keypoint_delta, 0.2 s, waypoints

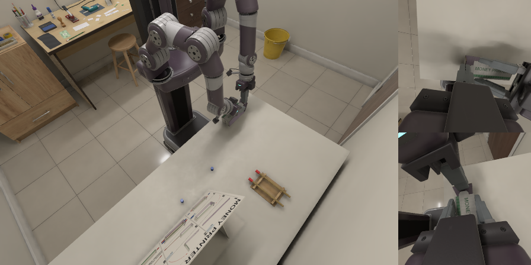R 155 803 682, 53 65 55, 72 0 -70, 47. L 188 791 717, 3 97 -22, -69 -14 -71, 0. Base. Camera 863, -5 83 55, 100 6 0

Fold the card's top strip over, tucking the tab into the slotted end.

R501501500503499498496500504 L500500500504500503497499497 B500500500
